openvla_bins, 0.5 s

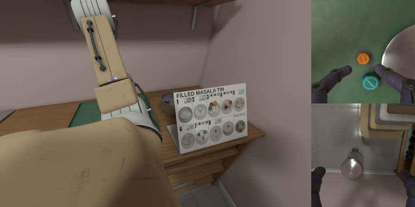R 301 437 33, 0 81 58, -26 -56 78, 126, tips 0 -74 146, 0 74 147. L -206 30 687, 0 81 58, -4 -58 81, 38, tips 0 28 146, 0 -27 146. Base. Head 75 35. Camera 500, 0 -81 -58

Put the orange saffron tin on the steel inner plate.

128 128 128 128 128 128 255 128 128 128 128 128 128 128 158 150 128 128 128 73 128 125 128 128 131 128 128 128 128 128 128
